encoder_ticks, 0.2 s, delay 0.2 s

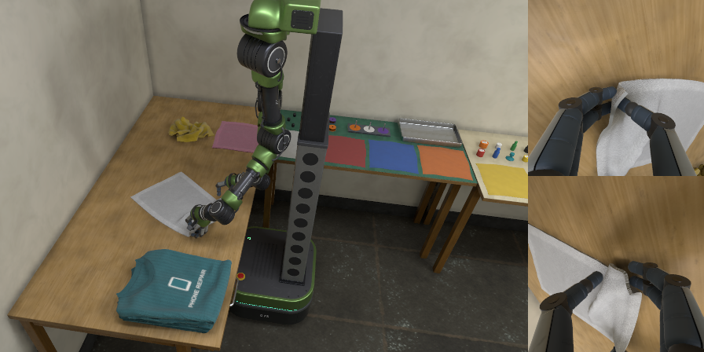R joints -90 11 45 -63 -89 -53, 237 110 799, 44 -12 -89, -86 23 -45, 36, tips 0 -27 145, 12 25 146, -12 26 146. L joints 56 -20 80 68 -66 64, 318 328 793, 33 -9 -94, 85 -41 34, 0, tips 0 6 143, 12 -7 145, -12 -7 144. Torso joints 807. Base. Camera -77 1452 2113, 8 -75 -65, -99 -14 5
1019,2175,2557,1335,1035,1445,36,0,-27,145,12,25,146,-12,26,146,2687,1824,2953,2818,1294,2773,0,0,6,143,12,-7,145,-12,-7,144,807,0,0,2048

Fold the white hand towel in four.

1012,2259,2405,1330,1054,1507,24,0,-21,145,12,20,146,-12,20,147,2687,1824,2953,2819,1294,2773,0,0,-11,133,12,8,138,-12,6,139,807,0,0,2048
